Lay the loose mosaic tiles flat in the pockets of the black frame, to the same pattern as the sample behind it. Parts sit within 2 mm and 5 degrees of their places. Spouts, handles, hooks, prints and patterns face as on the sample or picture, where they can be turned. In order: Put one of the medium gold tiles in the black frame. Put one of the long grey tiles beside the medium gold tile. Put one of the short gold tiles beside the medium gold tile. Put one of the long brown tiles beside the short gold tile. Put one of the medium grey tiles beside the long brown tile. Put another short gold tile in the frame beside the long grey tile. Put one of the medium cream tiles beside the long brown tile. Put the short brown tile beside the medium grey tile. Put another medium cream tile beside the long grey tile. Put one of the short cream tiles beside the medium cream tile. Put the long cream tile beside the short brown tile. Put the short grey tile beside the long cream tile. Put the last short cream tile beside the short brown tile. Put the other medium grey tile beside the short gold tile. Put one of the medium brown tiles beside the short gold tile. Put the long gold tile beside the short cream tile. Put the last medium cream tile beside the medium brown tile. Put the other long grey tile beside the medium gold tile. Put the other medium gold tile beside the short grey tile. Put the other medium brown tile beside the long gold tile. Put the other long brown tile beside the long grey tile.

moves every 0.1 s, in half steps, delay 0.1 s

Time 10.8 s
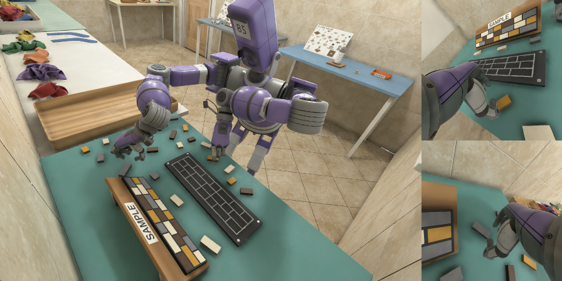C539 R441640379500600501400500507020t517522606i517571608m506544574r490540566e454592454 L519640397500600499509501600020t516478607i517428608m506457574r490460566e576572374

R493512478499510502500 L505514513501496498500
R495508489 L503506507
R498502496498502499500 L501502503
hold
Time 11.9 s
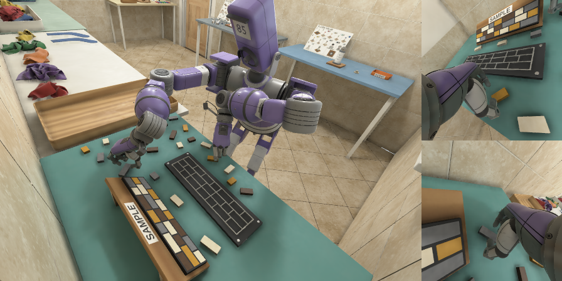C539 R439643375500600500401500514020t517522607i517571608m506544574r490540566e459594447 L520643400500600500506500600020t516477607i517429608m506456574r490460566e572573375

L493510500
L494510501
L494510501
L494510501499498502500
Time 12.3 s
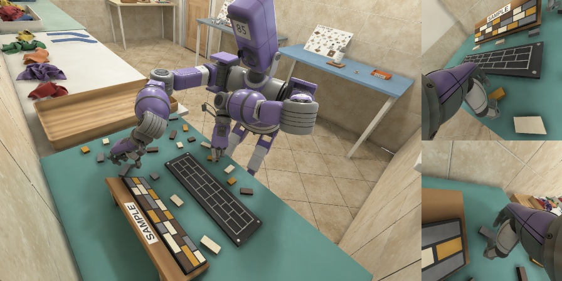C539 R439643375500600500401500514020t517522607i517571608m506544574r490540566e459594447 L518645400500600500506500600020t516477607i517429608m506456574r490460566e571574375

L497510501
L498510499
L500510500
L500510500
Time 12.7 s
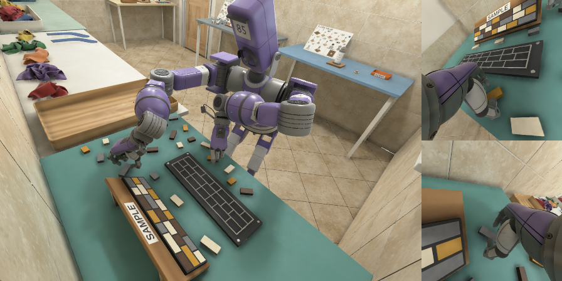C539 R439643375500600500401500514020t517522607i517571608m506544574r490540566e459594447 L518647400500600499505501600020t516477607i517429608m506456574r490460566e569575375

L500510500
L500510500
L500508500
L500506500
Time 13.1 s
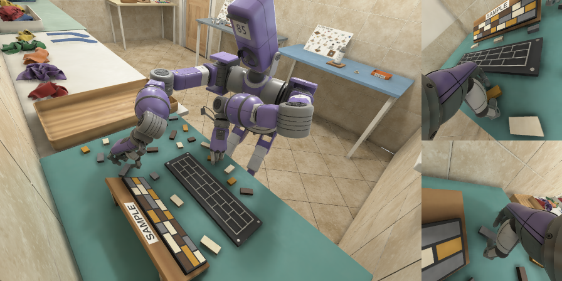C539 R439643375500600500401500514020t517522607i517571608m506544574r490540566e459594447 L518649400500600500505500600020t516477607i517429608m506456574r490460566e569577375

L500506500
L500506500
L500506500
L500506500
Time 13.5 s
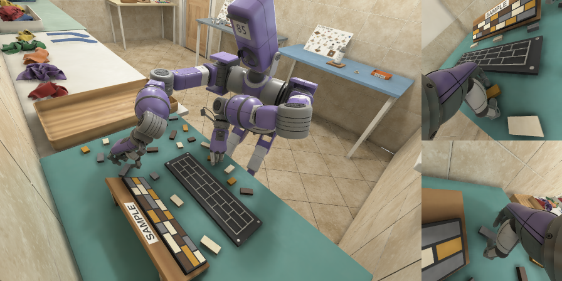C539 R439643375500600500401500514020t517522607i517571608m506544574r490540566e459594447 L518650400500600499505501600020t516477607i517429608m506456574r490460566e569578375

L500506500
L500506500
L500506500
L500500500
hold
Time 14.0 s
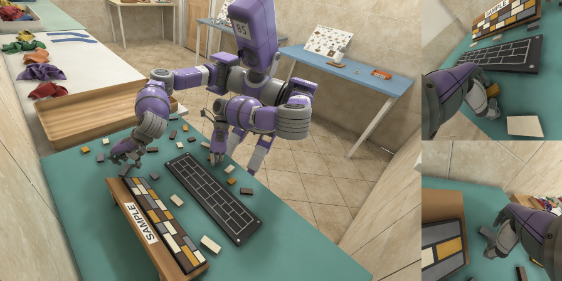C539 R439643375500600500401500514020t517522607i517571608m506544574r490540566e459594447 L518651400500600499505501600020t516477606i517429607m506456574r490460566e568579375

L500500500
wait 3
L500494500
L499488502503500499500
L499488502
L500494500
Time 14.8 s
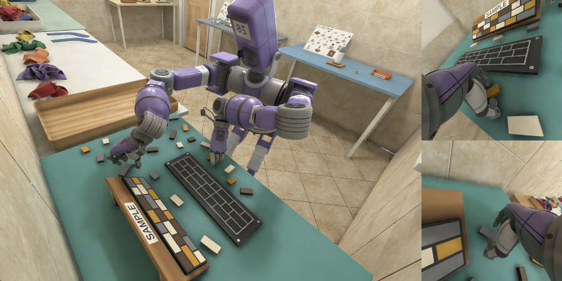C539 R439643375500600500401500514020t517522607i517571608m506544574r490540566e459594447 L518650400500600500505500600020t516477606i517429607m506456574r490460566e569578375

hold
hold
Lt501497500i500503500
Lt501495500i500505500
hold
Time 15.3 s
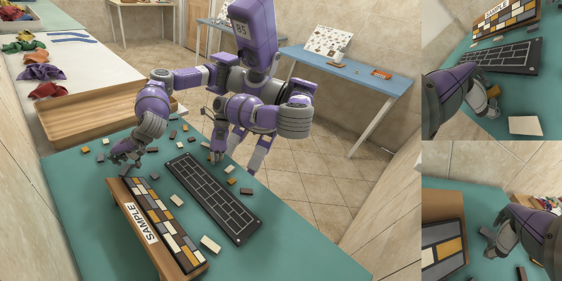C539 R439643375500600500401500514020t517522607i517571608m506544574r490540566e459594447 L518649400500600501505499600017t517476606i517430608m506456574r490460566e569577375

Li500505500
Li500505500
Lt500498500i500505500
Lt500497500i501505500
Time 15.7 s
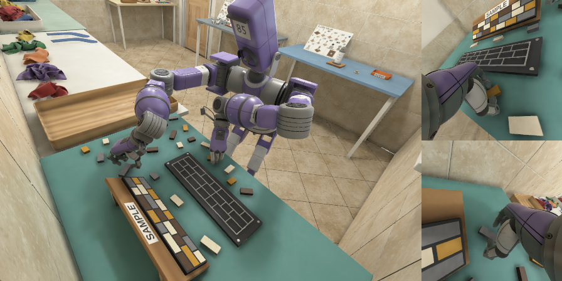C539 R439643375500600500401500514020t517522607i517571608m506544574r490540566e459594447 L518649400500600501505499600011t517472606i518436608m506457574r490460566e569577375

Lt500497500i500505500
Lt500500499i500501499
Lt501498498i501503497m500500498r500500498
Lm500500497r500500497
Lt501496499i501505499m500500497
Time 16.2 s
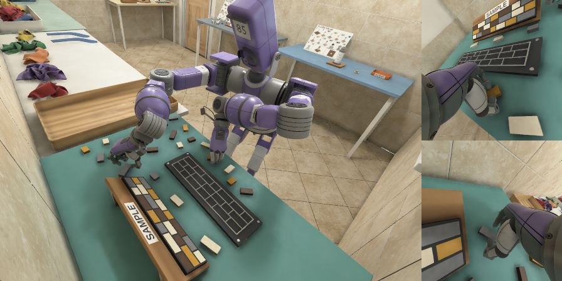C539 R439643375500600500401500514020t517522607i517571608m506544574r490540566e459594447 L518649400500600501505499600009t517471606i518438608m506456574r490460566e569577375

Li501506498m500500497r500500497
Lt500496498m500500497r500500497
Lt500495498i501507497m500500497
L500500500m500500497r500499497
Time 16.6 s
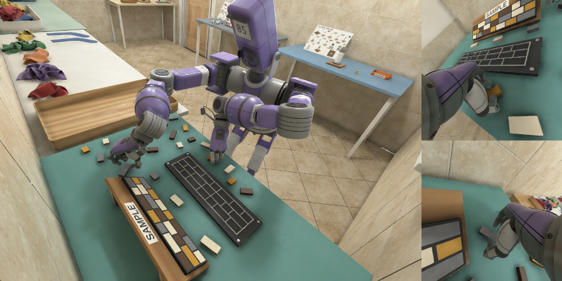C539 R439643375500600500401500514020t517522607i517571608m506544574r490540566e459594447 L518649400500600501505499600008t518470607i518438608m506456569r490460562e569577375

L500490500
L500480500500502500500m500500497r500499497
L496470495500506500500
L493464488501512498500
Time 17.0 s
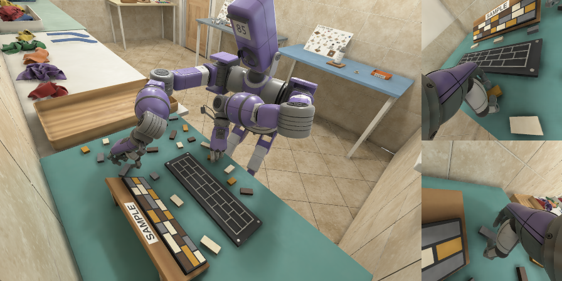C539 R439643375500600500401501514020t517522607i517571608m506544574r490540566e459594447 L518647400500600501506499600008t518470607i518438608m506456566r490459558e570576375

L489460480503520499500m500499498r500499498
L484456474503528499500
L482468469504534501500
L481482468504534501500e545498487
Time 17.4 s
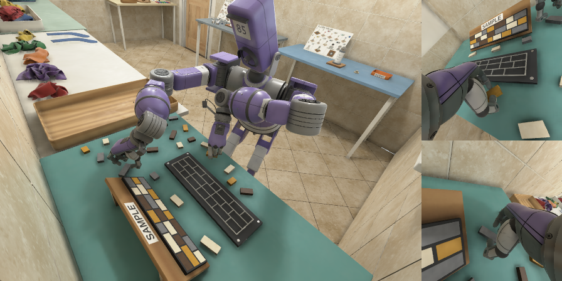C539 R439643375500600500401501514020t517522607i517571608m506544574r490540566e459594447 L515639396501600502520498598008t518470607i518438608m506456563r490458556e576572374

L481494468504534498500e539500488
L480498469504534498500
L480500469506536499500
L480500469504534501500
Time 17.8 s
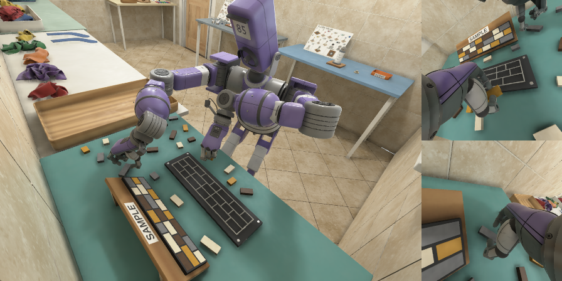C539 R439643375500600500401501514020t517522607i517571608m506544574r490540566e459594447 L511637390503600505544494590008t518470607i518438608m506455563r490457556e585573371

L481500468503534499500
L481504470502534497500
L484514474504530498500
L487524479503524499500
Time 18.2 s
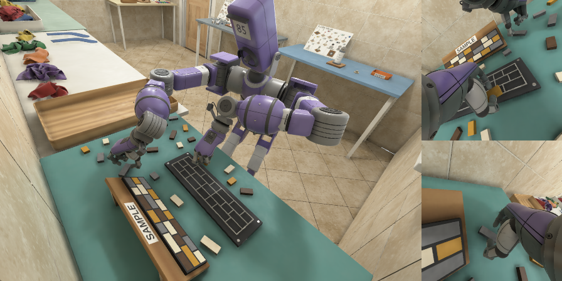C539 R439643375500600500401500514020t517522607i517571608m506544574r490540566e459594447 L507637383506600507565491576008t518470607i518438608m506455563r490457556e590576369

L492522487501516498500
L496514492501508498500
L498506496500504500500
Le502494501
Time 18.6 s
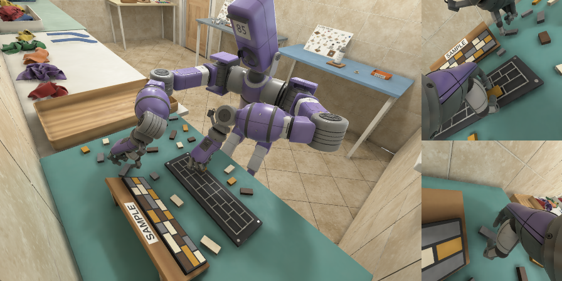C539 R439643375500600500401500514020t517522607i517571608m506544574r490540566e459594447 L505641380508599508574489566008t518470607i518438608m506455563r490457556e591580368

hold
L499500502
Lt499494497r500499500
hold
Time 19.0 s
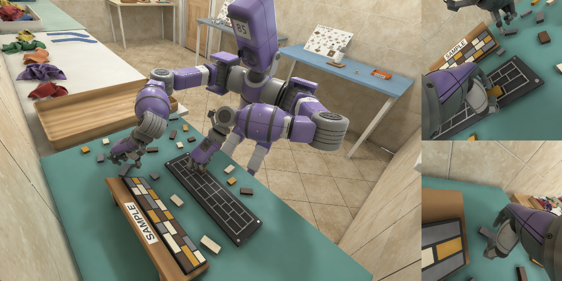C539 R439643375500600500401500514020t517522607i517571608m506544574r490540566e459593447 L505641380508599507575489566008t518470607i518438608m506455563r490457556e591579368

hold
L500506500
L500512500500498500500
L500516500
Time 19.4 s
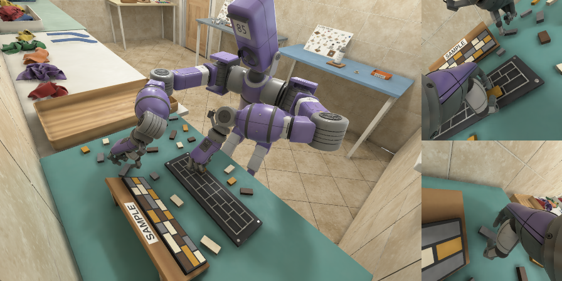C539 R439643375500600500401500514020t517522607i517571608m506544574r490540566e459593447 L505642380508599507574489566008t517470607i518438608m506455563r490457555e591580368

L500516500
L500514500
L500510500
L497504501
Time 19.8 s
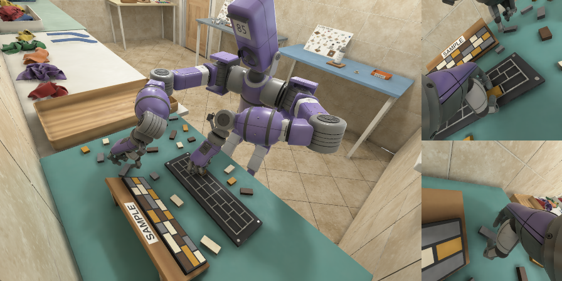C539 R439643375500600500401500514020t517522607i517571608m506544574r490540566e459593447 L505645380508599507574489567008t517470607i518438608m506455563r490457555e590582368

L497506501
L494506501
L493504500t501496498i501506498
Lt500499500i500502499
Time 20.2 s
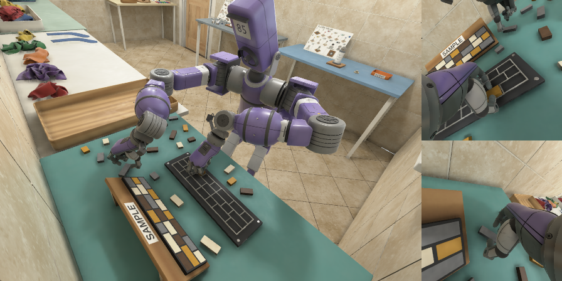C539 R439643375500600500401500514020t517522607i517571608m506544574r490540566e459593447 L505645380508599507574489567008t517470607i518437609m506455563r490457555e590582368

L499502502t500501500i500499500
Lt500502500
Lt500503500i500497500
Lt500503500i500496500m500500501
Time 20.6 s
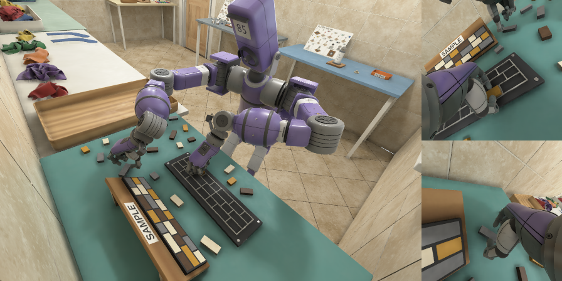C539 R439643375500600500401500514020t517522607i517571608m506544574r490540566e459594447 L504646380508599507574489567010t517471607i518437608m506455563r490457555e589582368

Li499495500m500501505r500502505
Lm500502507r500501505
Li499499499m500501507r500501505
Lt500500499m500500506r500501505
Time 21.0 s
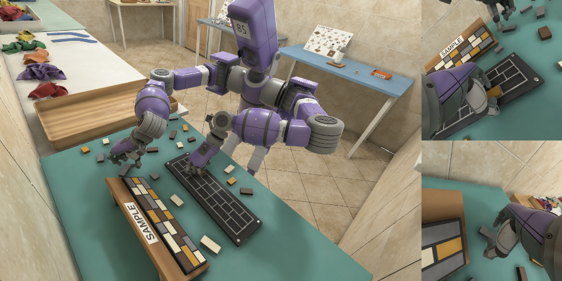C539 R439643375500600500401500514020t517522607i517571608m506544574r490540566e459593447 L504646380508599507574489567015t517474607i517432608m506457568r490458559e589582368

Lr500501505
Lr500501504
L501500498
Lm500500501
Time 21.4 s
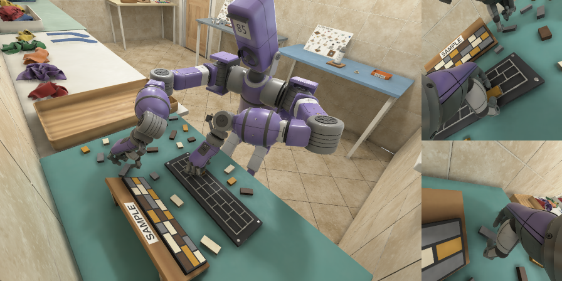C539 R439643375500600500401500514020t517522607i517571608m506544574r490540566e459593447 L504646380508599507574489567014t517474606i517432608m506457573r490459565e589582368

hold
hold
L500490500
L502480501
L504470501500506500500
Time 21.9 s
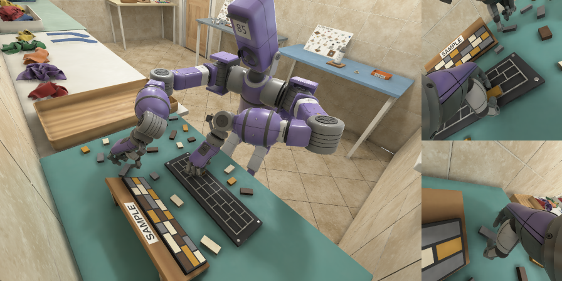C539 R439643375500600500401500514020t517522607i517571608m506544574r490540566e459593447 L504645380508599507574489566014t517474606i517432608m506457574r490460566e590582368

L508470498500514500500
L515478496499522502500
L521492495499530502500e544498496
L525500495499536502500
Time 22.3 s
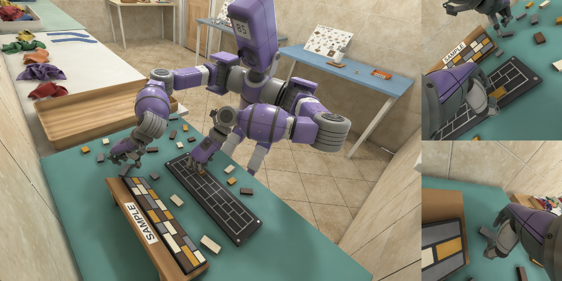C539 R439643375500600500401501514020t517522607i517571608m506544574r490540566e459593447 L506640380508599506580490559014t517474606i517432608m506457574r490460566e594580368

L526500494499538502500
L526500494501536503500
L526500494501536503500
L526500494499538502500
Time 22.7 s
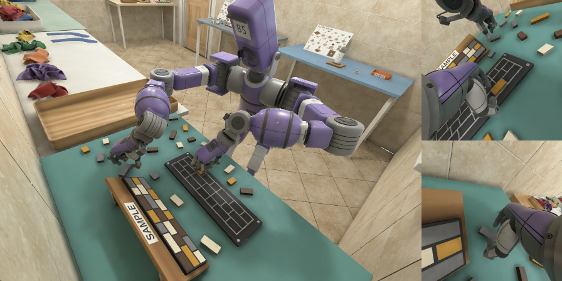C539 R439643375500600500401501514020t517522607i517571608m506544574r490540566e459594447 L511639378508600503593492536014t517474606i517432608m506457574r490460566e604582367

L526502494499538502500
L526500494501538503500e537510503
L526500494501538503500e537510503
L526500494501538503500e529514503
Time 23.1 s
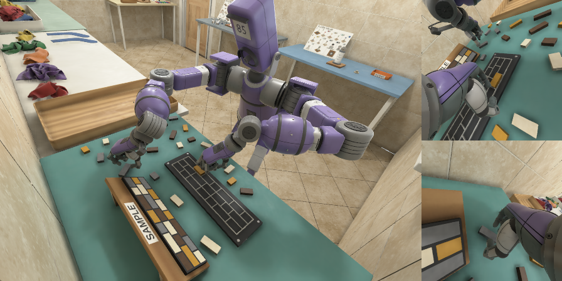C539 R439643375500600500401501514020t517522607i517571608m506544574r490540566e459594447 L517640377506600501599494509014t517474606i517432608m506457574r490460566e612585367

L526500494501538503500e528518502
L526500494501540503500e521518502
L526500494501540503500e518514502
L526502494501538503500e513514502
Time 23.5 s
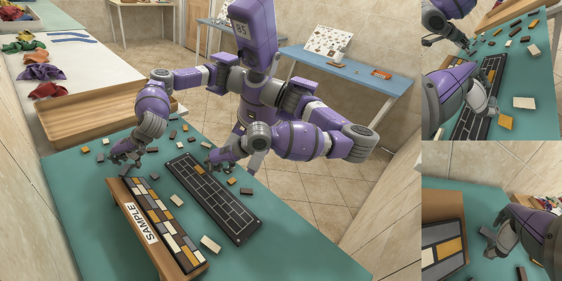C539 R439643375500600500401501514020t517522607i517571608m506544574r490540566e459594447 L522639376504600500598496481014t517474606i517432608m506457574r490460566e618588368

L526500494501538503500
L529502493500538500500
L526500494502538501500
L526502494502538501500
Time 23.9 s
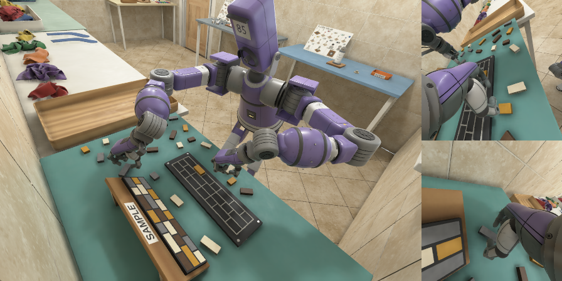C539 R439643375500600500401500514020t517522607i517571608m506544574r490540566e459594447 L528639374502600499589498455014t517474606i517432608m506457574r490460566e621591368

L524502492501538503500
L522508493502532501500
L518516495502526501500
L511516498500516500500
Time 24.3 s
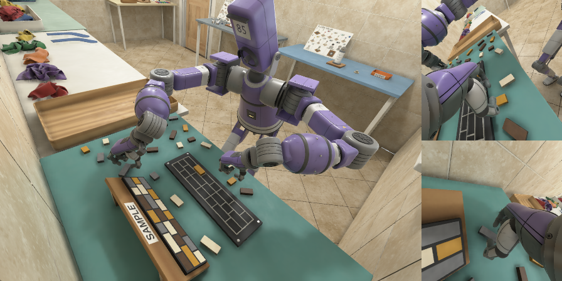C539 R439643375500600500401500514020t517522607i517571608m506544574r490540566e459594447 L533640373500600500574500433014t517474606i517432608m506457574r490460566e621595368

L506512499500510500500
L503508499
hold
hold
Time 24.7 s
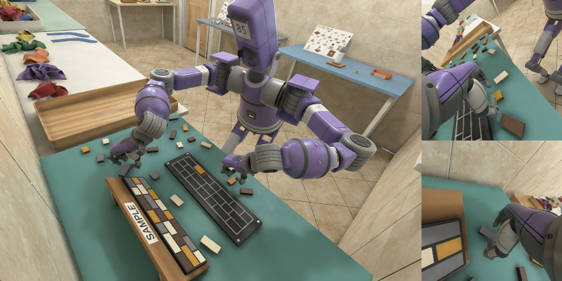C539 R439643375500600500401500514020t517522607i517571608m506544574r490540566e459594447 L535643372500600501568501426014t517474606i517432608m506457574r490460566e620596368

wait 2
R497502501
R494504501
R492508504500502500500
R492508504
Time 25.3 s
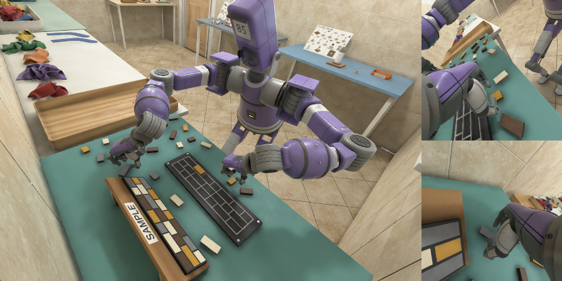C539 R438643375500600500401500514020t517522607i517571608m506544574r490540566e459594447 L535643372500600500568500427014t517474606i517432608m506457574r490460566e620596368

R493508503500502500500
R492508502
R493510503500502500500
R496510502
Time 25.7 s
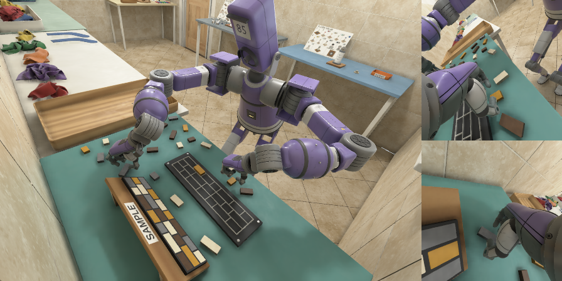C539 R437645376500600500401500516020t517522607i517571608m506544574r490540566e458595448 L535643372500600500568500427014t517474606i517432608m506457574r490460566e620596368

R498508499
R500508500
R500510500
R500510500
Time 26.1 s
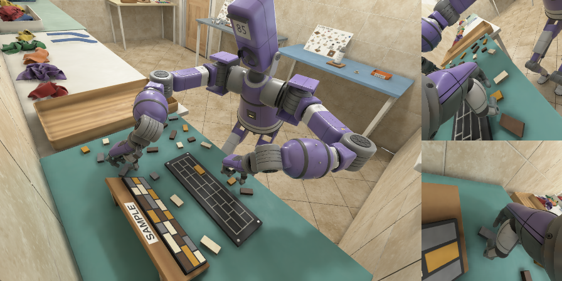C539 R436647376500600500401501516020t517522607i517571608m506544574r490540566e458596448 L535643372500600500568500427014t517474606i517432608m506457574r490460566e620596368

R500510500
R500510500
R500510500
R500508500
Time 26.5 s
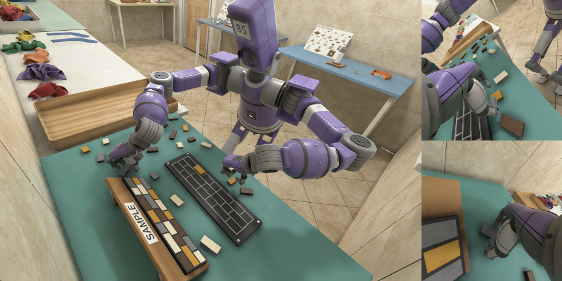C539 R436649376501600500401501516020t517522607i517571608m506544574r490540566e458597448 L535643372500600500568500427014t517474606i517432608m506457574r490460566e620596368

R500508500
R500508500
R500508500
R500506500
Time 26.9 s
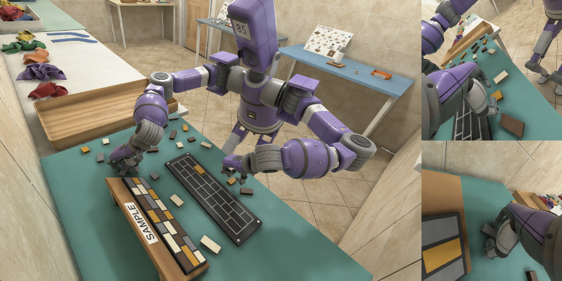C539 R436651376500600500401501516020t517522607i517571608m506544574r490540566e458598448 L535643372500600500568500427014t517474606i517432608m506457574r490460566e620596368

R500506500
R500506500
R500500500
hold
hold
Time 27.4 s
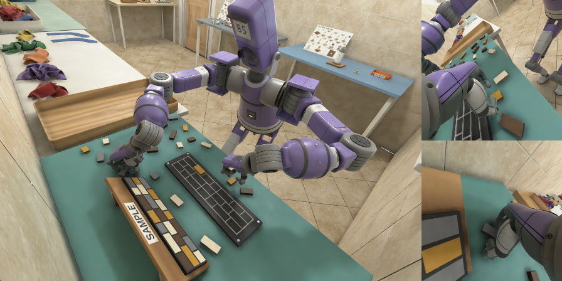C539 R436651376500600500401500516020t517522607i517571607m506544574r490540566e458598448 L535643372500600500568500427014t517474606i517432608m506457574r490460566e620596368

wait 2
Ri499501501
hold
R500496500
R500492500502498501500
R500490500
R500492500i500500499
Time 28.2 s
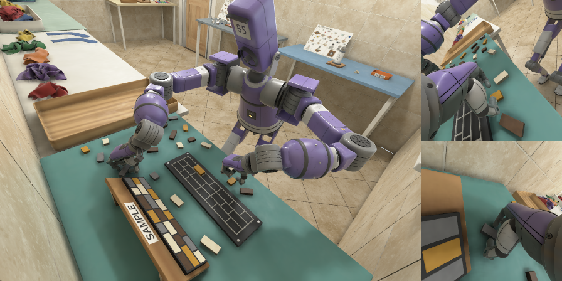C539 R436650376500600500401500515021t517522607i516572608m506544574r490540566e458597448 L535643372500600500568500427014t517474606i517432608m506457574r490460566e620596368

R500494500
hold
hold
Rt501504500i501496500
Rt501505500i501495500
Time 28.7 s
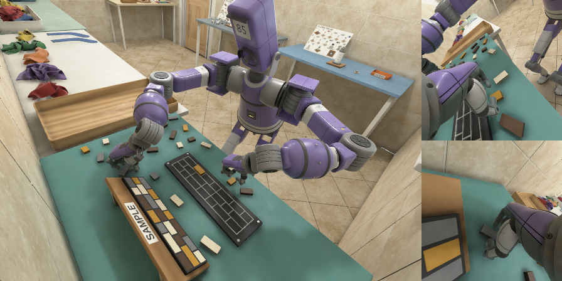C539 R436649376500600500401500515021t516522607i517572608m506544574r490540566e458597448 L535643372500600500568500427014t517474606i517432608m506457574r490460566e620596368

Ri501495500
Ri500495500
Rt500501500i500495500
Rt500502500i500495500
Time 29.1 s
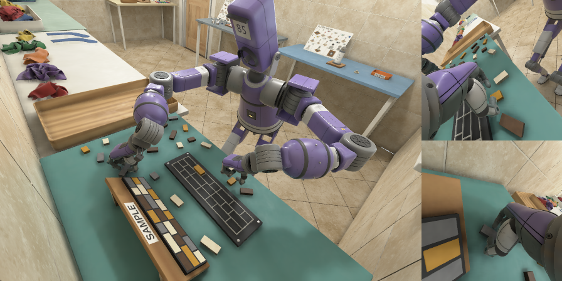C539 R436649376500600500401500515013t517527607i518566608m506544574r490540566e458597448 L535643372500600500568500427014t517474606i517432608m506457574r490460566e620596368

Rt500503500i501495500
Rt500504500i500495500
Rt500500499i500499499
Rt500502498i500497498m500500499r500500499
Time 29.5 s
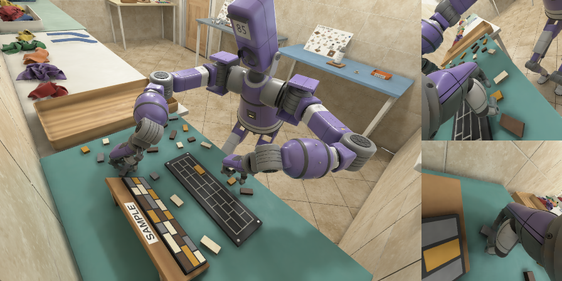C539 R436649376500600500401500515009t517529607i518562608m506544574r490540566e458597448 L535643372500600500568500427014t517474606i517432608m506457574r490460566e620596368

Rt501503498m500500497r500500497
Rt501504498i501496498
Rt500504498i501494498m500500497r500500497
Rt500504498i501493497m500500497r500500497
Rt500505498m500500497
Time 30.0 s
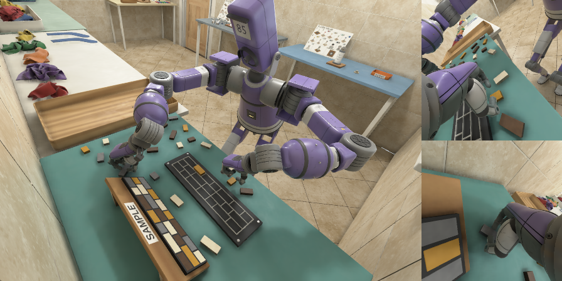C539 R436649376500600500401500515009t518530607i518562608m506544571r490540563e458597448 L535643372500600500568500427014t517474606i517432608m506457574r490460566e620596368

R500498500i501492497m500500497r500500497
R500490500
R504478501500498500500m500500497r500501497
R518468505498492499500
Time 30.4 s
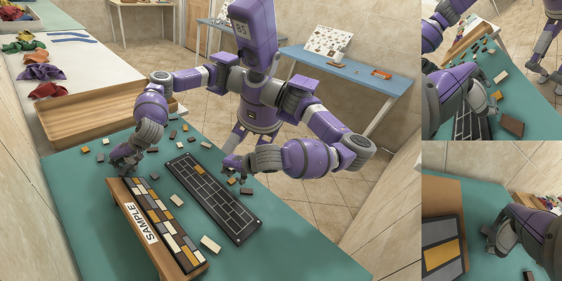C539 R436648376500600501401500515008t518530607i518562608m506544567r490540559e458596448 L535643372500600500568500427014t517474606i517432608m506457574r490460566e620596368

R535462509498484499500m500500497r500501498
R559458513499474497500
R575458517501468496500
R585470521501464496500m500501499r500501499
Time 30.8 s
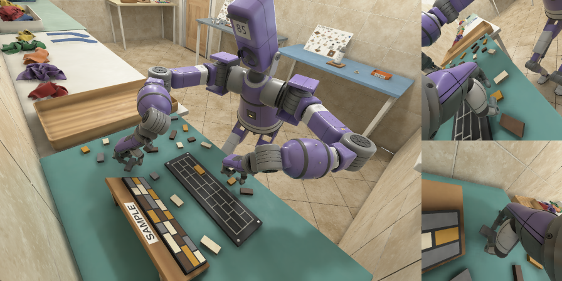C539 R444641378501600500400501504008t518529607i518562608m506544564r490541557e456592451 L535643372500600500568500427014t517474606i517432608m506457574r490460566e620596368

R588486523502460494500
R591496523502460494500
R591498523502460494500
R592500521503460495500
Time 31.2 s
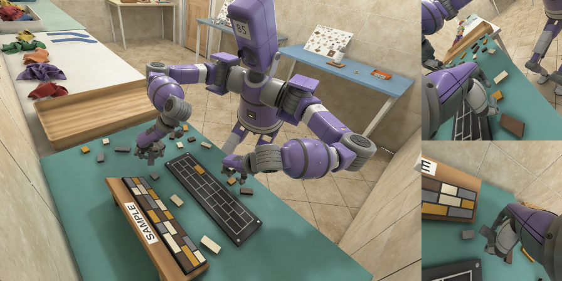C539 R462637382504600501403504477009t518529607i518562608m506545563r490542556e452590457 L535643372500600501568500427014t517474606i517432608m506457574r490460566e620596368

R587502521503462495500
R590502520503460495500
R585504521503462495500
R574514519503468495500
